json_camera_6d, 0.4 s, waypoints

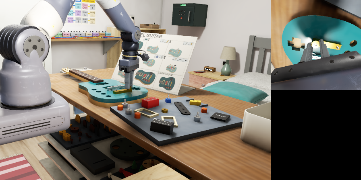R -29 -21 1173, -4 96 26, -39 22 -90, 22. Base. Camera 354, 4 -96 -26
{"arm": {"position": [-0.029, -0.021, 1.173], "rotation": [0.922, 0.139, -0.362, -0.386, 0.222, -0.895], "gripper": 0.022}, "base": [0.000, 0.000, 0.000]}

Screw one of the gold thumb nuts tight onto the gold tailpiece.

{"arm": {"position": [-0.028, -0.020, 1.173], "rotation": [0.299, 0.261, -0.918, -0.953, 0.042, -0.299], "gripper": 0.012}, "base": [0.000, 0.000, 0.000]}
